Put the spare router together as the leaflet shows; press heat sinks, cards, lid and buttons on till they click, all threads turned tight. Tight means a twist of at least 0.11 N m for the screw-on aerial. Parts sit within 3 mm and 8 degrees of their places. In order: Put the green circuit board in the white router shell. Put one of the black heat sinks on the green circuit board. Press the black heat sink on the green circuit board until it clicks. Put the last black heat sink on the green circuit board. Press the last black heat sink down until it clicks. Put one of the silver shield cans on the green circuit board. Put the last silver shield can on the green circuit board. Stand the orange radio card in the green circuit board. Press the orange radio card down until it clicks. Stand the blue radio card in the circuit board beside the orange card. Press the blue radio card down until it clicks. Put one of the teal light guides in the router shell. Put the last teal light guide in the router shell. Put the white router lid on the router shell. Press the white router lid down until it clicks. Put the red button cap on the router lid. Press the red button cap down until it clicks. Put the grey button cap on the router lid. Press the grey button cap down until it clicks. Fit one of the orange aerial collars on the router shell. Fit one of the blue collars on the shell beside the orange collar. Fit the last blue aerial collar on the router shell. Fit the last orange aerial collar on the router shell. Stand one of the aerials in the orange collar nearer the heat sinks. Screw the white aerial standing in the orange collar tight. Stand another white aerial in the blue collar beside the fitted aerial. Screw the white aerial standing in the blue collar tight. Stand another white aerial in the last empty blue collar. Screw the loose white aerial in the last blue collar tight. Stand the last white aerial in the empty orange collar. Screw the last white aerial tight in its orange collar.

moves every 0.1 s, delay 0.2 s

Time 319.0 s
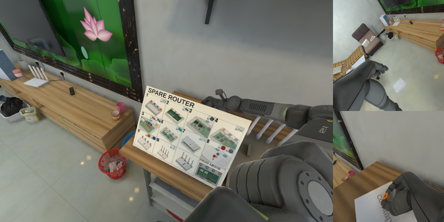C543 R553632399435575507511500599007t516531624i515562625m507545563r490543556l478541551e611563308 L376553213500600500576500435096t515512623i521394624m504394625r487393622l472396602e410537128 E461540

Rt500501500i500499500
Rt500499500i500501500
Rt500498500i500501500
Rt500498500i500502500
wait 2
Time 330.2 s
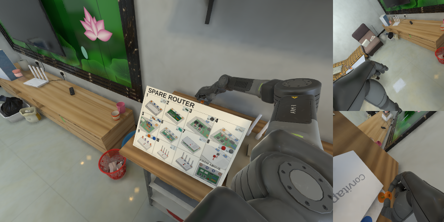C543 R561634416511599513424500565008t518530607i518563608m506544565r490542558l478541553e595556327 L376553213500600500576500435096t515512623i521394624m504394625r487393622l472396602e410537127 E461540

hold
R500499500
hold
R500500500
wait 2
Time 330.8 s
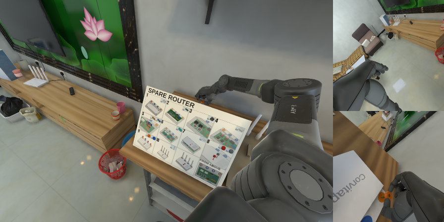C543 R561634416511599513424500565008t518530607i518563608m506544566r490541559l479541553e595556327 L376553213500600500576500435096t515512623i521394624m504394625r487393622l472396602e410537127 E461540

R499499500
R499500500
R499502500
R498504500
R498505500
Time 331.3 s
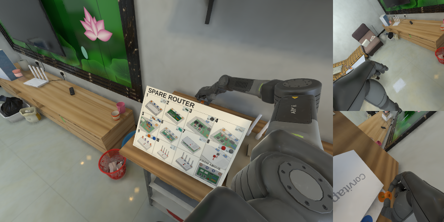C543 R562635416511599513424500565008t518530607i518563608m506544566r490541559l479541553e595556327 L376553213500600500576500435096t515512623i521394624m504394625r487393622l472396602e410537127 E461540

R499505500
R499505500
R499505500
R499505500
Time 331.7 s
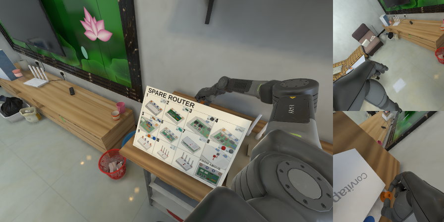C543 R561637415511599513424500565008t518530607i518563608m506544566r490541559l479541553e594557328 L376553213500600500576500435096t515512623i521394624m504394625r487393622l472396602e410537127 E461540

R500504501
R500505501
R499505500
R499505500
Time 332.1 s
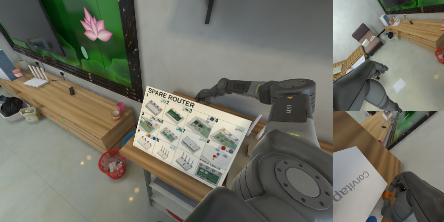C543 R561639416511599513424500565008t518530607i518563608m506544566r490541559l479541553e593557328 L376553213500600500576500435096t515512623i521394624m504394625r487393622l472396602e410537127 E461540

R498503500
R499499500
Rt500502499i500496499
Ri500496498
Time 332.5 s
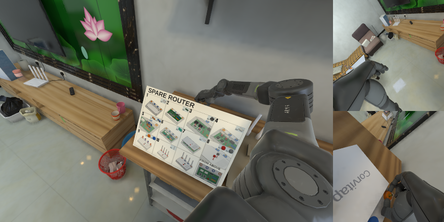C543 R561640416511599513424500565008t518530607i518562608m506544566r490541559l479541553e593558329 L376553213500600500576500435096t515512623i521394624m504394625r487393622l472396602e410537127 E461540

hold
hold
hold
Rm500500499
